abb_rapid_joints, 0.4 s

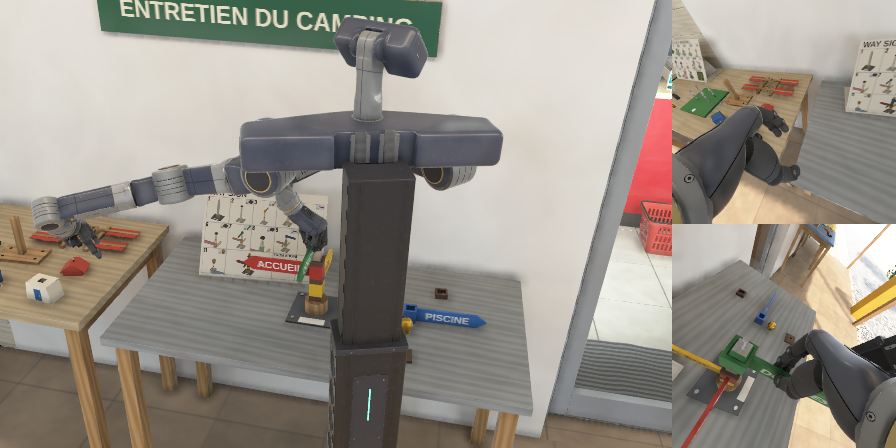R joints -30 87 -114 67 106 -100 -152, 303 86 1023, 13 0 -99, -34 -94 -5, 3, tips 15 35 124, 24 52 126, 7 53 126, -10 43 56, -22 42 51. L joints 60 71 80 39 -29 -96 -71, 314 683 1039, 15 -40 -90, -94 -35 0, 56, tips 15 -12 125, 24 -82 125, 6 -83 125, -10 -40 66, -21 -40 59. Torso joints 740. Base. Camera -1228 253 1938, 87 -13 -48, -13 -99 3
T_ROB_R: MoveAbsJ [-29.8,87.1,-114.0,67.2,106.3,-100.3,-152.3], vmax, fine, tool0;
T_ROB_R: g_MoveTo 3.0;
T_ROB_R: Set_thumb [14.9,34.8,124.1];
T_ROB_R: Set_index [24.2,52.4,126.1];
T_ROB_R: Set_middle [6.6,53.2,125.5];
T_ROB_R: Set_ring [-10.0,43.3,55.6];
T_ROB_R: Set_little [-22.0,42.0,50.9];
T_ROB_L: MoveAbsJ [60.1,71.0,79.8,39.4,-29.0,-96.2,-71.0], vmax, fine, tool0;
T_ROB_L: g_MoveTo 55.7;
T_ROB_L: Set_thumb [14.7,-11.7,124.5];
T_ROB_L: Set_index [23.9,-82.2,125.3];
T_ROB_L: Set_middle [6.4,-82.6,125.2];
T_ROB_L: Set_ring [-9.8,-40.3,66.1];
T_ROB_L: Set_little [-21.1,-39.5,59.3];
Set_torso [739.7];
Set_base [0.0,0.0,0.0];

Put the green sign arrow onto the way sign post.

T_ROB_R: MoveAbsJ [-31.6,80.9,-116.4,62.4,102.2,-96.1,-153.7], vmax, fine, tool0;
T_ROB_R: g_MoveTo 0.0;
T_ROB_R: Set_thumb [18.4,49.8,119.1];
T_ROB_R: Set_index [21.5,43.4,122.3];
T_ROB_R: Set_middle [6.0,46.1,121.7];
T_ROB_R: Set_ring [-10.1,42.8,55.8];
T_ROB_R: Set_little [-21.5,41.6,51.3];
T_ROB_L: MoveAbsJ [60.4,70.4,80.0,38.5,-28.8,-95.3,-71.3], vmax, fine, tool0;
T_ROB_L: g_MoveTo 56.0;
T_ROB_L: Set_thumb [14.8,-11.8,124.6];
T_ROB_L: Set_index [24.0,-83.0,125.1];
T_ROB_L: Set_middle [6.5,-82.4,125.1];
T_ROB_L: Set_ring [-9.8,-40.3,66.3];
T_ROB_L: Set_little [-20.8,-39.5,59.2];
Set_torso [747.5];
Set_base [0.1,0.0,0.0];
